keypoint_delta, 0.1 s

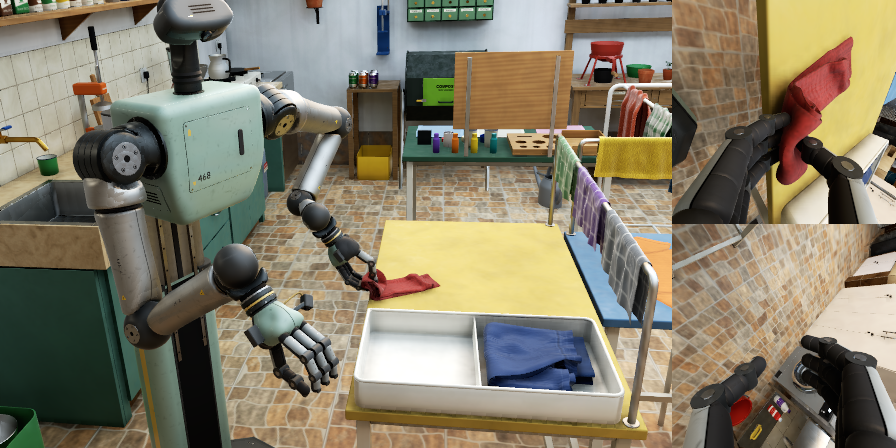R -64 647 902, 53 75 -39, 60 -66 -44, 40, tips 0 -30 145, 23 28 147, 0 28 147, -23 28 147. L 58 829 1617, 58 80 -13, 78 -60 -17, 10, tips 0 19 146, 23 -2 148, 0 -9 148, -23 -5 147. Base. Camera 869, -1 37 93, 100 4 0

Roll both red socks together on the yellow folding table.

R500500500502497498497503502t500500500i500500500m500500500r500500500 L515485497473523507486507503t500486495i500506497m500509496r500505498 B500500500
